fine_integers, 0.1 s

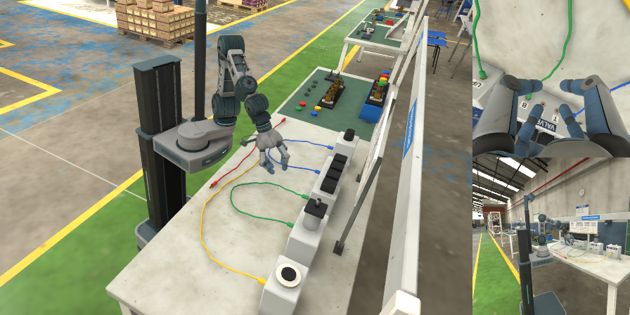R 483 58 121, 49 6 -87, 8 99 11, 50, tips 0 -34 157, 34 0 158, 0 34 157, -35 0 158. Base. Camera 919 -820 866, -47 65 -60, 77 64 8
48342,5764,12141,1473,26303,1191,4976,0,-3441,15729,3447,0,15765,0,3436,15748,-3474,0,15762,0,0,0

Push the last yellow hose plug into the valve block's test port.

44806,7780,12208,-1696,26290,923,5001,0,-3442,15726,3471,0,15760,0,3511,15741,-3477,0,15695,13,0,4
